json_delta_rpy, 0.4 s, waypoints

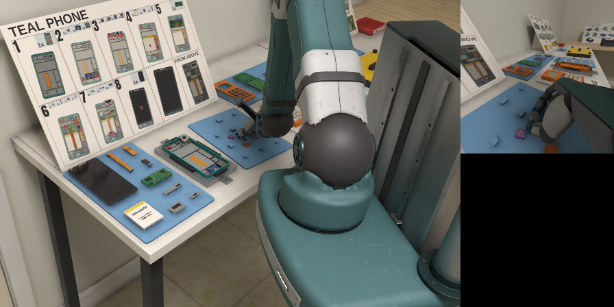R 35 -519 804, 44 -48 -76, -74 -67 0, 3, tips 18 33 106, 18 59 108, 6 43 70. Base. Camera 372 524 1507, -23 -78 -58, -97 24 7

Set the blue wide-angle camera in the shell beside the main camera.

{"arm": {"position": {"x": -0.4, "y": 0.0, "z": 26.4}, "grip": 0.00, "thumb": {"thumb_x": 0.0, "thumb_y": 1.0, "thumb_z": -1.1}, "index": {"index_x": 0.6, "index_y": -3.4, "index_z": -1.6}, "middle": {"middle_x": 0.0, "middle_y": 0.0, "middle_z": -2.4}}, "base": {"forward": 0.1, "left": 0.0, "turn_left": 0.0}}
